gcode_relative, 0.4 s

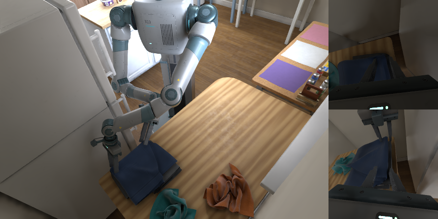R 561 -26 844, 81 -12 -58, -45 -75 -48, 45. L 750 -129 840, 40 -2 -92, -51 -84 -20, 45. Base. Camera 1097 404 1882, -58 -28 -76, -30 95 -12

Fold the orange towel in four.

T1 G91 G1 X-6.0 Y0.9 Z15.3
T2 G91 G1 X-5.9 Y0.7 Z15.9 A0.1 B0.1 C0.0 S44.9
